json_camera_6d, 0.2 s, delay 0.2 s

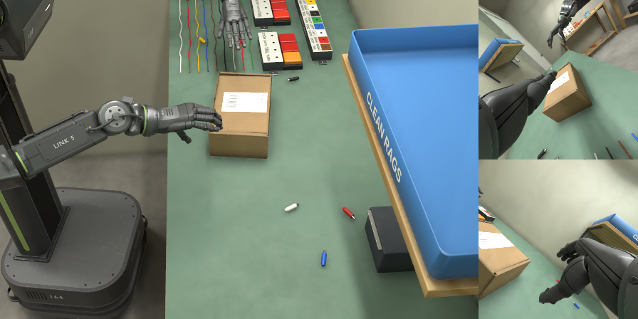R -81 -66 1172, 55 42 72, 80 -51 -31, 70, tips 13 -2 105, 18 80 106, 4 81 106, -11 81 102, -23 79 90. L -23 -323 1490, 5 86 50, -13 -49 86, 25, tips 47 -87 62, 22 -120 81, 4 -129 86, -14 -120 85, -34 -105 70. Base. Camera 1835, 0 -69 -72
{"right": {"position": [-0.081, -0.066, 1.172], "rotation": [-0.238, -0.749, 0.618, 0.804, -0.509, -0.308], "gripper": 0.070, "thumb": [0.013, -0.002, 0.105], "index": [0.018, 0.080, 0.106], "middle": [0.004, 0.081, 0.106], "ring": [-0.011, 0.081, 0.102], "little": [-0.023, 0.079, 0.090]}, "left": {"position": [-0.023, -0.323, 1.490], "rotation": [-0.990, 0.110, -0.091, -0.134, -0.490, 0.862], "gripper": 0.025, "thumb": [0.047, -0.087, 0.062], "index": [0.022, -0.120, 0.081], "middle": [0.004, -0.129, 0.086], "ring": [-0.014, -0.120, 0.085], "little": [-0.034, -0.105, 0.070]}, "base": [0.000, 0.000, 0.000]}

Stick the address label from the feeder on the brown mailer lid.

{"right": {"position": [-0.081, -0.066, 1.173], "rotation": [-0.235, -0.750, 0.619, 0.805, -0.507, -0.308], "gripper": 0.070, "thumb": [0.013, -0.002, 0.105], "index": [0.018, 0.081, 0.106], "middle": [0.004, 0.080, 0.106], "ring": [-0.011, 0.081, 0.102], "little": [-0.023, 0.081, 0.089]}, "left": {"position": [-0.050, -0.391, 1.534], "rotation": [-0.991, 0.101, -0.091, -0.128, -0.454, 0.882], "gripper": 0.024, "thumb": [0.047, -0.087, 0.062], "index": [0.023, -0.120, 0.081], "middle": [0.004, -0.129, 0.085], "ring": [-0.014, -0.122, 0.081], "little": [-0.034, -0.104, 0.070]}, "base": [0.000, 0.000, 0.000]}
